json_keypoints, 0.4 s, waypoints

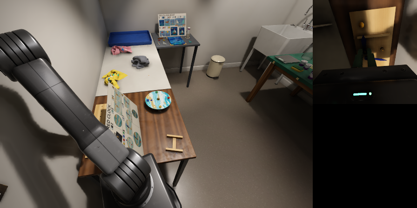R 411 121 33, 0 0 -100, 27 96 0, 11. Base. Camera -96 -32 775, 62 -28 -73, -41 -91 0
{"arm": {"points": [410.8, 121.1, 153.3, 406.3, 105.9, 33.3, 414.9, 135.9, 33.2]}, "base": [0.0, 0.0, 0.000]}

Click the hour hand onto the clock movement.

{"arm": {"points": [441.0, 103.4, 289.2, 435.5, 93.7, 169.3, 445.8, 111.3, 169.2]}, "base": [-0.1, -0.1, 0.000]}
